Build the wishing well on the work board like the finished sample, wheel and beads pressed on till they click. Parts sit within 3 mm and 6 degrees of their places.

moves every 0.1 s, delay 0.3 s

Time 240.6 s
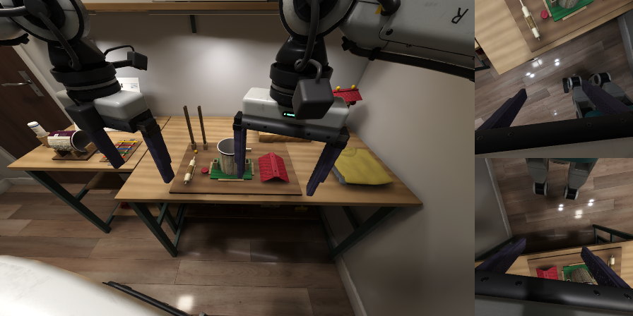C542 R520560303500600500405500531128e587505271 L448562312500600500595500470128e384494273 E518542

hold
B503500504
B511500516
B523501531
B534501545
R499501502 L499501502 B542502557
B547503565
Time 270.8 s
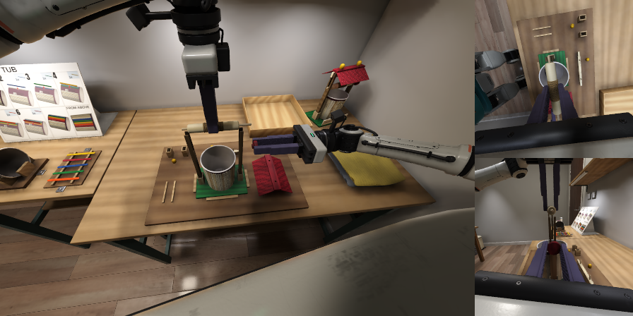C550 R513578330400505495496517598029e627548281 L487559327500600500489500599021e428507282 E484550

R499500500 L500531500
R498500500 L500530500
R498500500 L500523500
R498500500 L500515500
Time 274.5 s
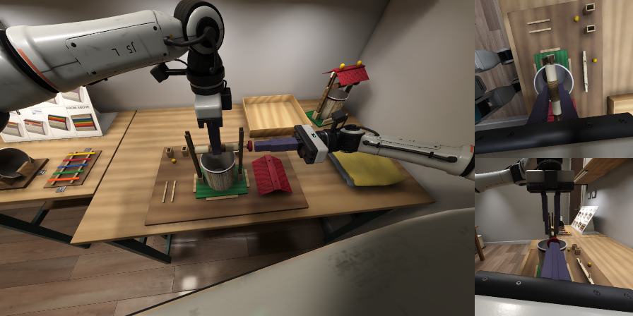C550 R513579330400506495497517599000e627548280 L487578327500600500489500599021e426517284 E484550

R491501498
R497501498 L508501499
R506501498 L503501499
R509501500 L500501499
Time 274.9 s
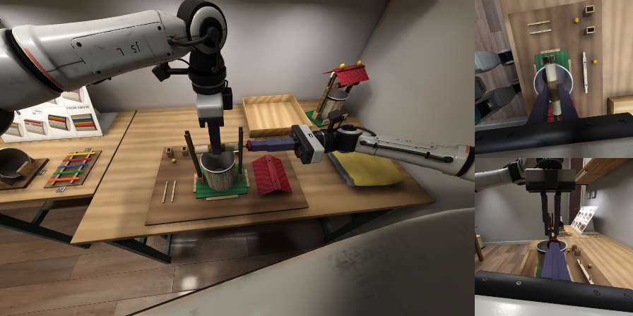C550 R511579330400506496497517599000e627549281 L487578327498600500488500599021e427516284 E484550

R507501501 L498501500
hold
hold
hold
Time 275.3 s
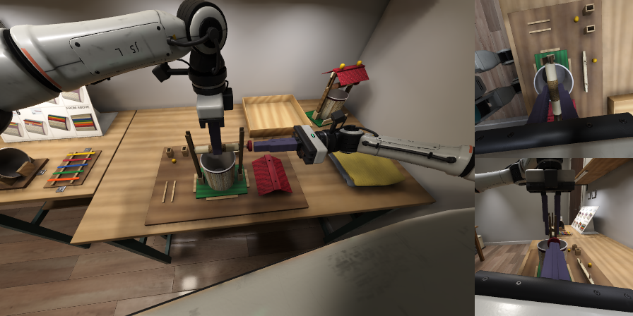C550 R513579330400506495497517599000e627548280 L487578327499600500489500599021e426517284 E484550

L500501500500500500516
hold
hold
hold
hold
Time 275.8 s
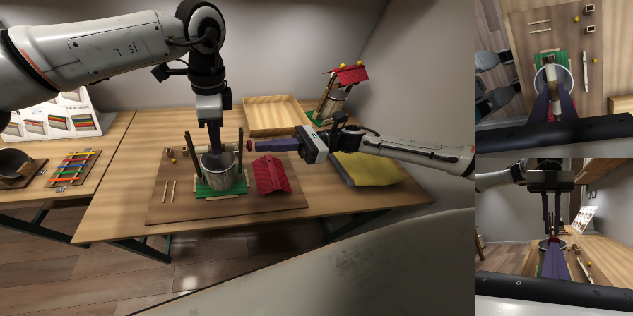C550 R514579330400506495497517599000e628548280 L487578327499600500489500599021e426517284 E484550

hold
R501501504498503497540 L500494500
R504504512494507492540 L500484501
R506507516491510488540 L498481510500500499500
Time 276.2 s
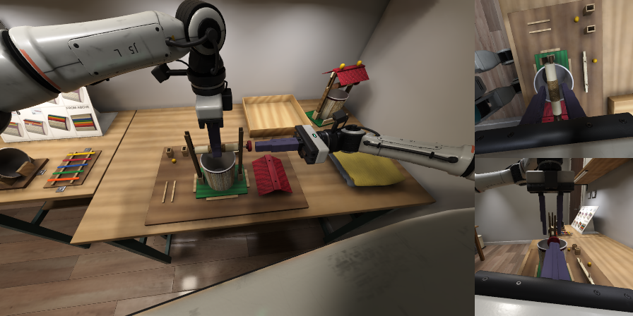C550 R514579330400506495497517599000e628548280 L487579327500600500489500599037e426517284 E484550

R506508517490511486539 L496488524500500498500
R506509517490511486500 L493501534500500497494
R506510517491511487500 L491517538501500495500
R506510517491510487500 L490529537502500493500
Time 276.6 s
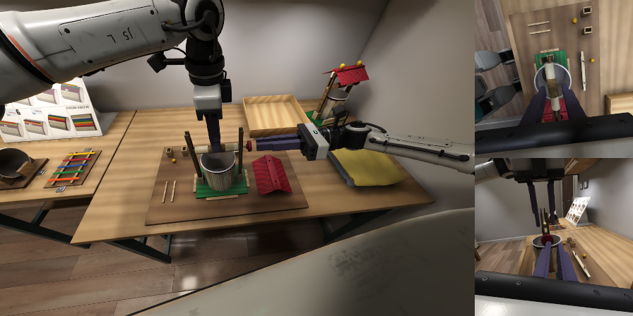C550 R516581334401517504508524597025e629544279 L487573329500600500489500599037e427514284 E484550

R506511516490510487500 L490537533502500492500
R506513514490511487500 L490542527502500492500
R506515511490511486500 L491546522502500492500
R507515506490511486500 L493547518502500492500
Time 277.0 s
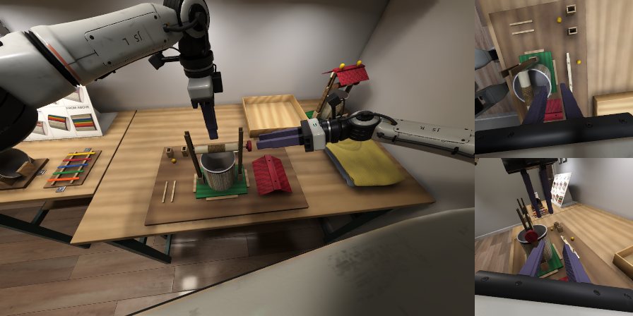C550 R518585341409538515529534590043e630540279 L483579344508600500489501599031e431520286 E484550

R508515498490511486500 L496546515501500493500
R509512491491512487500 L499540510501500494500
R508508487491512487500 L502531506502500496500
R508505485490511487500 L501519503
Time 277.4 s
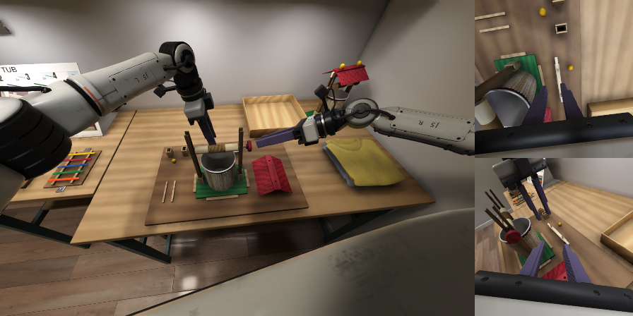C550 R521591346421558521549538578043e628538281 L479598354520598502489501599031e431532286 E484550

R507503485490511487500 L501508501
R505502489493508490500
R503501495497504495500
R501500499
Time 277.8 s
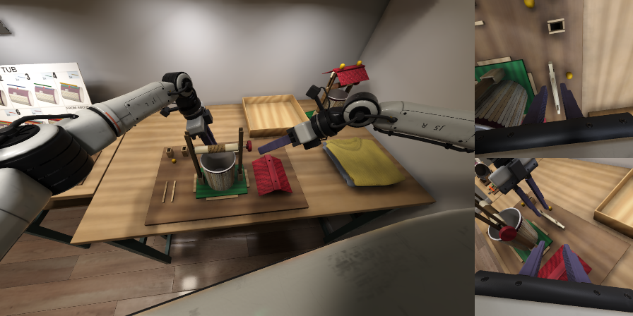C550 R524595341438575524569536563043e628537283 L479612357526597503489500599031e433541286 E484550

hold
hold
L502508501499499499500
L505516501
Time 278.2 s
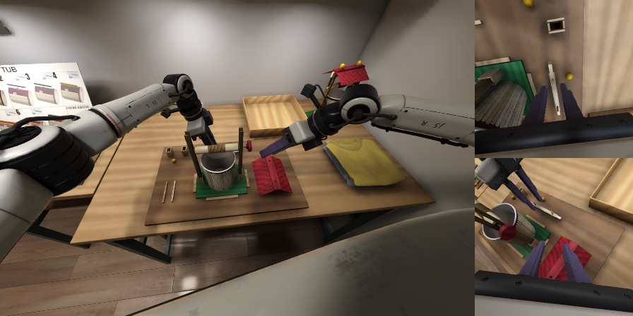C550 R526595338448582524577533555043e627537285 L479612357526597503489500599031e432541286 E484550

L505516501
L502511501
hold
L501502500
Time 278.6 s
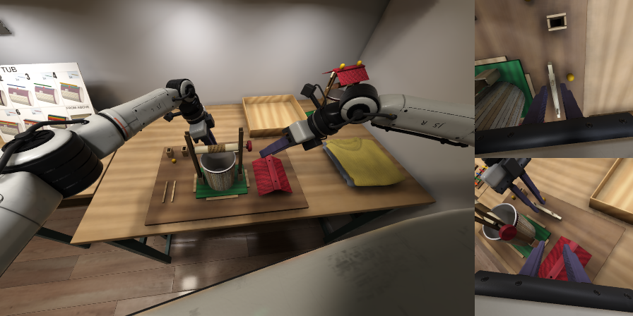C550 R526595338447582524577533555043e627537285 L481617357527596502488501599031e435543286 E484550

L500500500500500500469
hold
hold
hold
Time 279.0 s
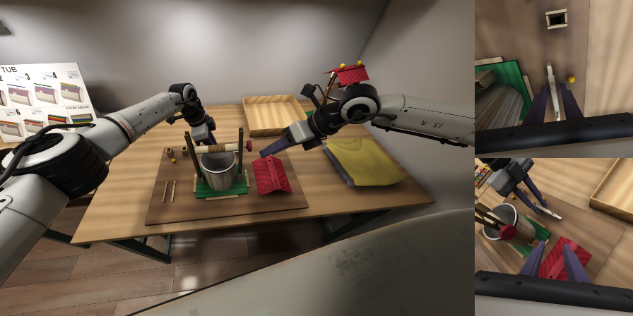C550 R526595338447582524577533555043e627537285 L481619358527596503488501599031e436544286 E484550

hold
hold
R500501500499501499500 L500498500
R503505498496505494500 L500485499
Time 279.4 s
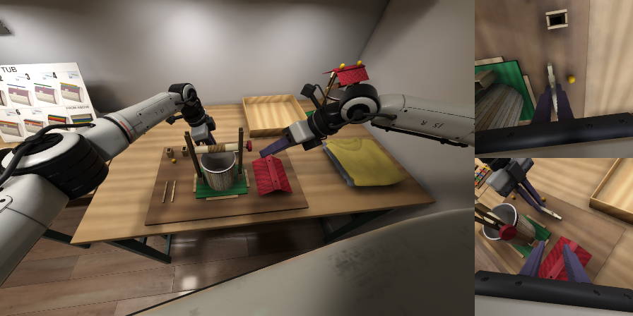C550 R526595338447582524577533555043e627537285 L481619357527596503488501599011e436544286 E484550

R505509496492508489500e487499519 L500469498
R505511495490510487500e483497524 L500456494
R506511495490511487500e481499524 L501449489
R506511493490511486500 L501446485
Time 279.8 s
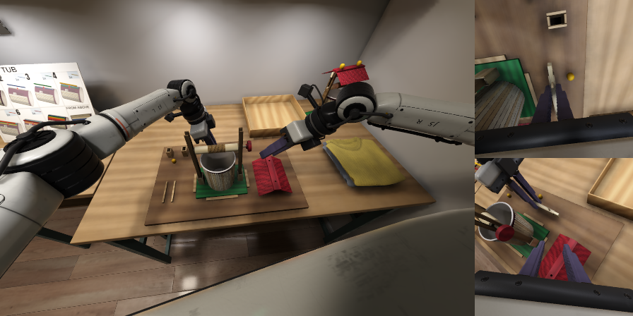C550 R526597337453586522581531550043e625537286 L481614357526596503488500599011e435543286 E484550

R506510493491511486500 L501446482
R506510493491510487500 L501447480499500500500
R507510493490510487500 L501448478
R506510494490511487500 L502450475
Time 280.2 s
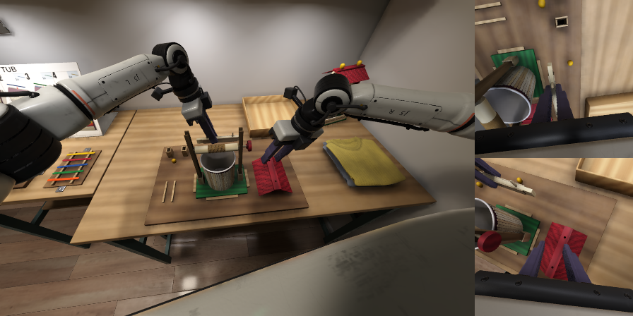C550 R529601335475596514593520531043e617536297 L481592352526596503488500599011e427532285 E484550

R505510495491510488500 L501452472
R503506497495506492500 L501456468
R501502499498502497500 L502464465e484479489
L501481469
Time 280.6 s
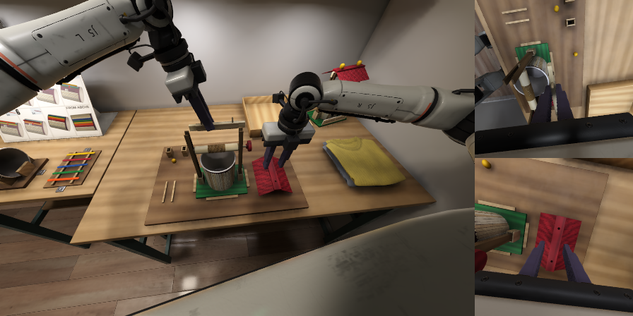C550 R532606332495600503599504514043e607537306 L482569342526596503488500599011e419521282 E484550

L500496477
L500503488
R500500500
hold
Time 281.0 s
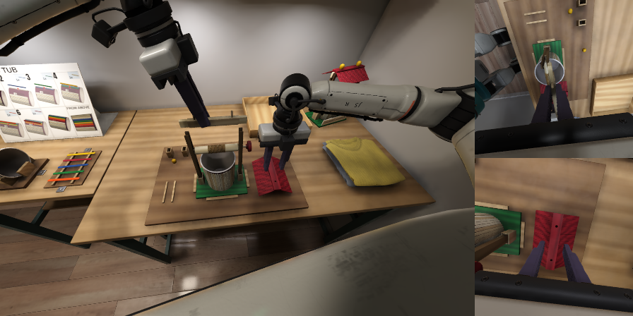C550 R532607332500600499599500510043e603537309 L482557328526597504488500599011e412513278 E484550

hold
R500508500501500500500 L500502500
R500514500 L500505500501501500500
R500514500 L500508500
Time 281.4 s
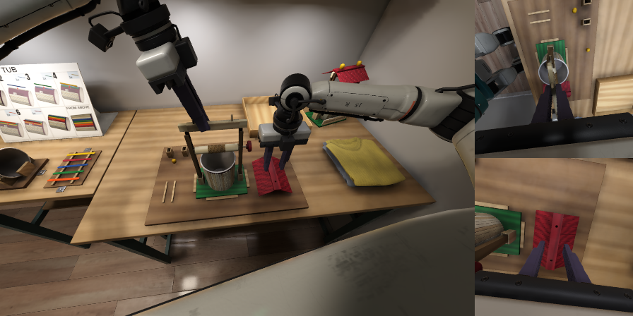C550 R532607331500600499599500511043e603537308 L482558326526596502488501599011e410513277 E484550

R500509501501500500460 L500510500
R500505500500500500460 L499510501
R500501500500500500460 L499510501
R500500500 L500508500
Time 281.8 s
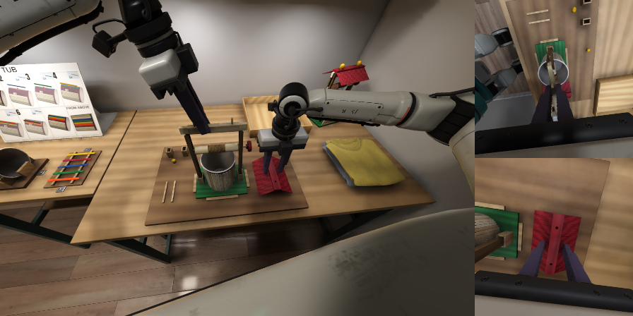C550 R532612332500600500599500511043e603539308 L482560326526596503489500599011e410514277 E484550

R500500500500500500472 L500506500
hold
hold
hold
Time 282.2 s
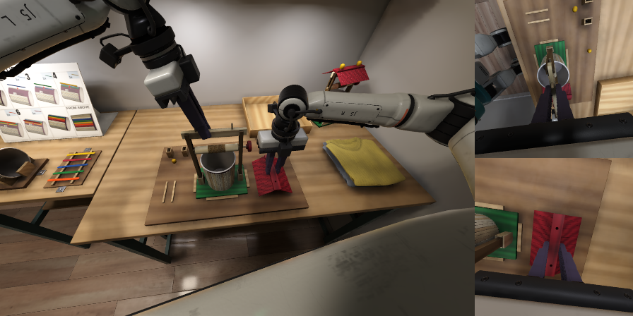C550 R532613331500600500599500511023e603540308 L482564327526596503489500599011e409517277 E484550

hold
hold
L500501500500500500514
hold
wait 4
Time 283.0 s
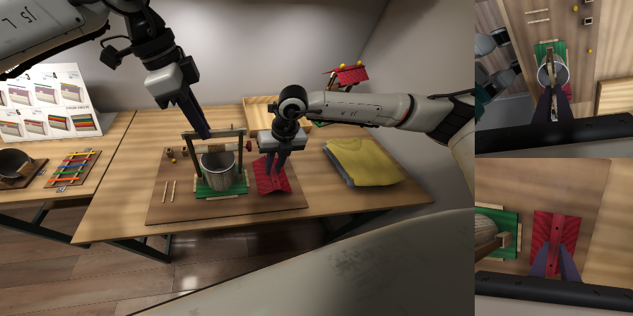C550 R532613332500600500599500511023e603540308 L482565327527596503489500599012e408517277 E484550

R500492499500498500500 L498493499
R500478497500494500500 L495481499
R500466492500489500500 L489474499500502500500
R500459485500484500500 L482477498500505501500
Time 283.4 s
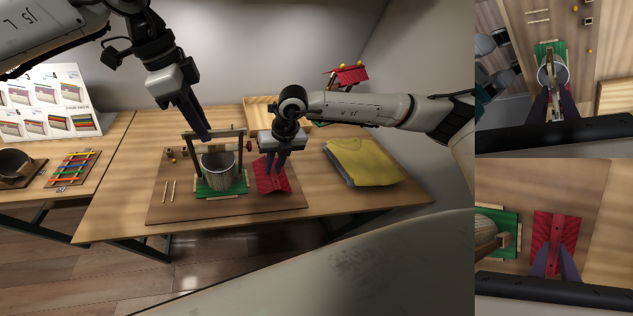C550 R532612331500600500599500511023e603540308 L482565326527596503489500599025e409517277 E484550

R499458478500482500500 L474489500501508503510
R498460472499481500500 L466505502501512504500
R496462469499481500500 L460519505501514505500
R494464467499481500500 L458528508502516505500
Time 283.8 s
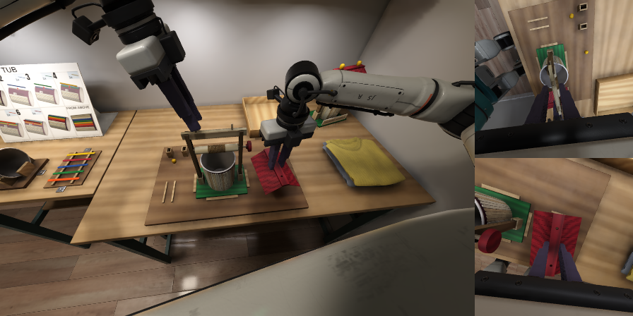C550 R532597327500600501596500530023e605535308 L476555326526597502494499600025e407513275 E484550

R491465466499481499500e490481506 L459532510502517505500
R487465467499481499500 L461534513501517505500
R483465470499481500500 L463536515502517506500
R478465474499481500500e474472510 L465537516502517506500
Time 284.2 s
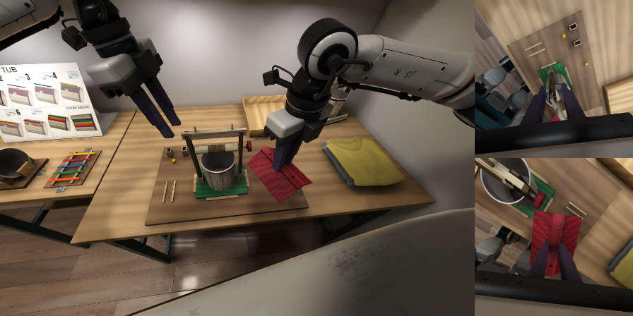C550 R530580313499600501583500556023e605528308 L459564329519598500516497599035e401517272 E484550

R473464481499481500500e469467509 L468538516502517506500
R468464489499481500500e466465506 L469539517502517505500
R465467499499482500500e466467503 L471539518502517505500
R464471510500482500500e467469500 L474538518502516505500
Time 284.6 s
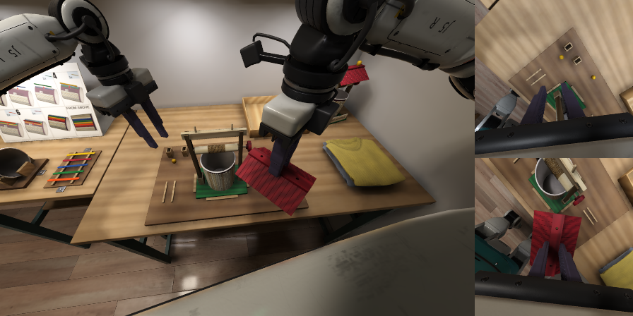C550 R522565301500600501564500577023e596518312 L443580335511599498541498591035e399524272 E484550

R465474520500481501500e468477500 L480534516503514505500
R466478527500481501500e471481499 L485526513502510504500
R467485533500481501500e472482497 L491516508501506503500
R468491537501481501500e472487497 L497506503501503501500
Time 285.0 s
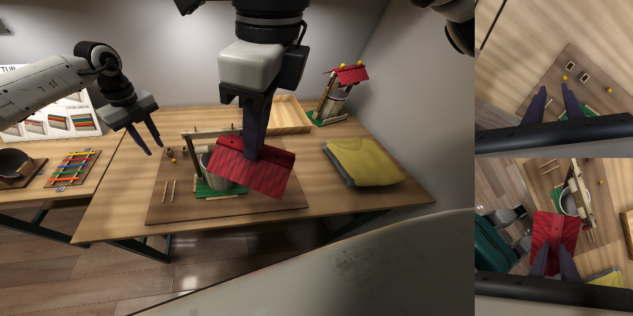C550 R507551302500600500539500592023e581503313 L431597343504600498563499578035e401531274 E484550

R473499538502482501500e473499502
R478509535502483501500e476509506
R484518528501485501500e485514507
R491524517500488501500e494514506
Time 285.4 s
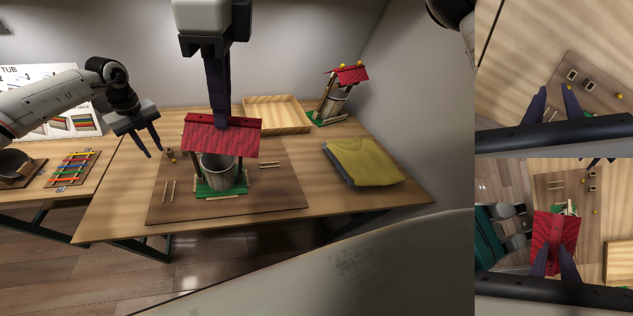C550 R493545316500600499511501599023e567496312 L427603345500600499569500572035e402534275 E484550

R497520508501492500500
R499510503
hold
hold
